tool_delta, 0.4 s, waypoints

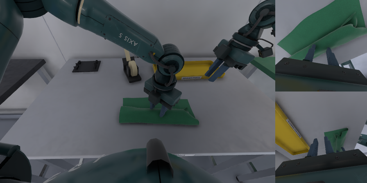R 287 265 348, -26 96 0, 1 1 -100, 22. L 75 347 247, -1 100 0, 69 0 -72, 37. Base. Head 8 45. Camera 390, 0 71 70, 100 0 0

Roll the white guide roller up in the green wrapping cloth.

R500500500 L530469502499500498499 B500500500
